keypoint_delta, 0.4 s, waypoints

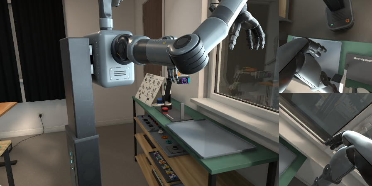R 417 -6 815, 0 100 1, 94 0 35, 96, tips 17 -13 122, 29 106 123, 6 107 125, -18 107 121. L 234 167 1334, 37 82 43, 36 -56 75, 96, tips 17 13 122, 29 -106 124, 6 -107 125, -18 -107 121. Base. Camera 515, 0 21 98, 100 2 0

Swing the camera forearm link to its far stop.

R499500500502500500501499502t500500500i500500500 L522464563447580450474490402t500500500i500500500m500500500r500500500 B500500500
